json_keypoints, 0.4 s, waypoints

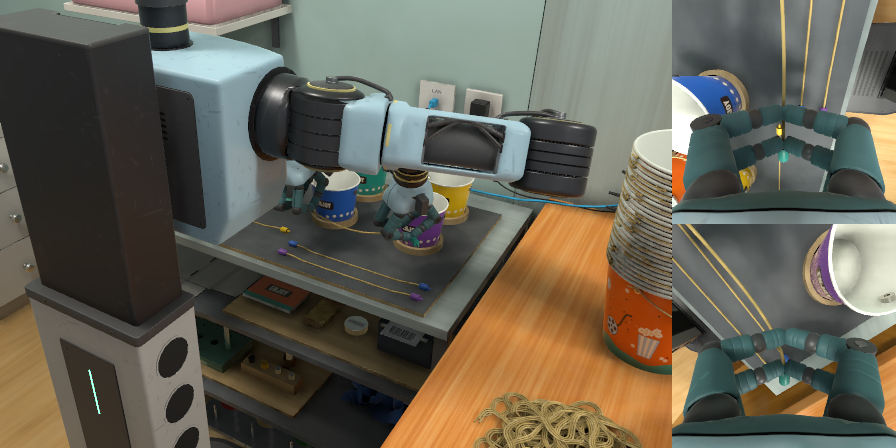R 381 -217 93, 18 10 -98, 83 -56 9, 0, tips 19 -4 110, 19 7 111, -19 7 110, -19 -7 110. L 371 -6 91, 18 -8 -98, -98 -1 -18, 0, tips 19 4 110, 19 -7 110, -19 -8 109, -19 7 109. Base. Camera -578 -630 707, 75 44 -50, 51 -86 1
{"right": {"points": [359.8, -228.9, 210.2, 372.7, -211.6, 91.8, 389.2, -222.7, 93.7], "thumb": [18.6, -4.0, 110.4], "index": [18.6, 7.0, 110.7], "middle": [-18.6, 7.1, 109.6], "ring": [-18.6, -6.9, 109.6]}, "left": {"points": [349.3, 3.5, 208.3, 360.8, -6.3, 88.8, 380.5, -6.0, 92.4], "thumb": [18.6, 4.2, 109.9], "index": [18.6, -7.1, 110.3], "middle": [-18.6, -7.6, 108.9], "ring": [-18.6, 6.6, 108.9]}, "base": [0.0, 0.0, 0.000]}

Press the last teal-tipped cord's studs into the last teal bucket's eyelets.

{"right": {"points": [361.2, -197.5, 237.3, 397.8, -177.7, 124.3, 402.8, -197.1, 124.3], "thumb": [18.6, 0.2, 107.2], "index": [18.6, 0.1, 106.5], "middle": [-18.6, 3.1, 106.7], "ring": [-18.6, -2.2, 106.6]}, "left": {"points": [344.4, 35.9, 232.2, 374.0, 29.1, 115.6, 392.9, 29.8, 122.1], "thumb": [18.6, 0.3, 107.2], "index": [18.6, -1.2, 106.4], "middle": [-18.6, -3.7, 106.0], "ring": [-18.6, 2.8, 106.1]}, "base": [0.0, 0.1, 0.000]}
